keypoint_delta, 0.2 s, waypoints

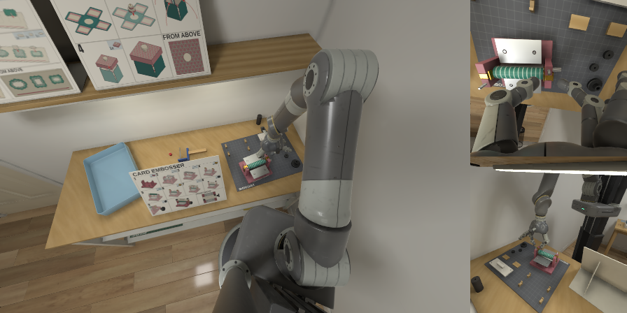R 190 835 480, 3 100 3, 92 -4 40, 34, tips 0 -30 176, 30 124 157, 0 28 178, -30 124 157. Base. Head 20 61. Camera 976, 0 87 49, 100 0 0

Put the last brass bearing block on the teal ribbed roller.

R500500500495500499504500501t500498500i500500500m500502500r500500500 B500500500
